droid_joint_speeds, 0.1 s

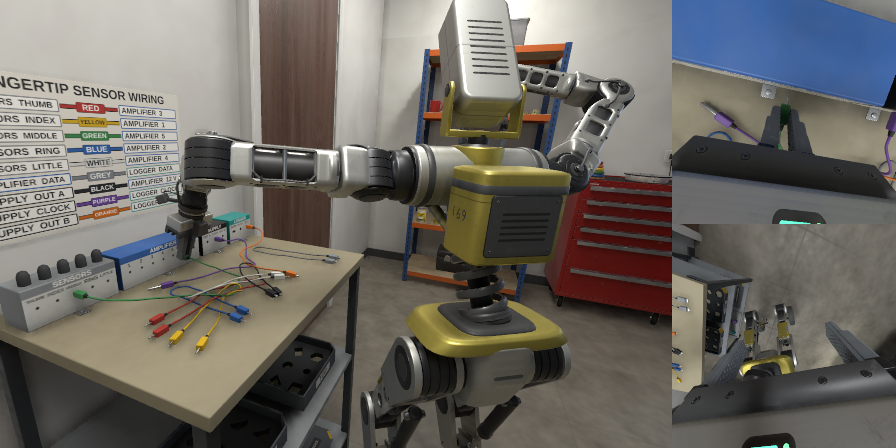R joints 151 47 -108 114 -42 101 -115, 290 -180 352, 0 0 -100, 0 -100 0, 110. L joints 62 101 -79 90 81 -62 50, 318 649 53, 17 26 -95, 84 -55 0, 12. Torso joints 373. Base. Camera -596 425 388, 94 -20 -27, -20 -98 4

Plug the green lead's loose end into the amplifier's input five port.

[0.00, 0.00, 0.00, 0.00, 0.00, 0.00, 0.00, 0.00, 0.00, -0.05, 0.01, -0.11, 0.02, 0.01, -0.07, 1.00, 0.000, 0.000, 0.000, 0.00]
